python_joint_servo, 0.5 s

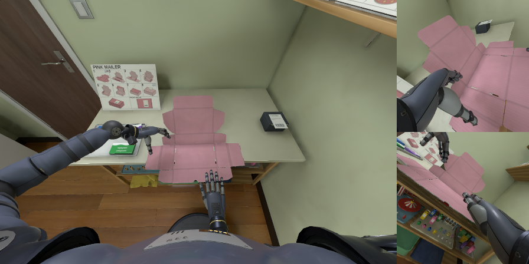R joints -6 30 -80 113 -70 -77 93, 278 -54 779, 52 1 -85, 85 4 52, 29, tips 55 104 74, 27 143 97, 4 153 102, -18 145 98, -40 123 85. L joints 40 60 -59 103 86 -41 -8, 488 195 885, -12 -26 -96, -76 65 -8, 96, tips 15 12 123, 21 -106 124, 4 -106 125, -12 -106 122, -27 -101 104. Torso joints 746. Base. Head 0 52. Camera 124 0 1450, 62 0 -79, 0 -100 0
right.servo_j([-0.107, 0.529, -1.389, 1.975, -1.228, -1.352, 1.617])
right.gripper.move(0.029)
right.move_thumb(0.055, 0.104, 0.074)
right.move_index(0.027, 0.143, 0.097)
right.move_middle(0.004, 0.153, 0.102)
right.move_ring(-0.018, 0.145, 0.098)
right.move_little(-0.040, 0.123, 0.085)
left.servo_j([0.695, 1.045, -1.038, 1.802, 1.497, -0.710, -0.140])
left.gripper.move(0.096)
left.move_thumb(0.015, 0.012, 0.123)
left.move_index(0.021, -0.106, 0.124)
left.move_middle(0.004, -0.106, 0.125)
left.move_ring(-0.012, -0.106, 0.122)
left.move_little(-0.027, -0.101, 0.104)
torso.move(0.746)
base.move(0.000, 0.000, 0.000)
head.move(-0.001, 0.907)

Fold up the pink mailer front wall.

right.servo_j([-0.142, 0.543, -1.414, 1.919, -1.351, -1.378, 1.729])
right.move_middle(0.005, 0.153, 0.103)
left.servo_j([0.830, 0.834, -1.141, 1.760, 1.431, -0.872, -0.411])
left.move_little(-0.028, -0.104, 0.102)
head.move(-0.003, 0.907)
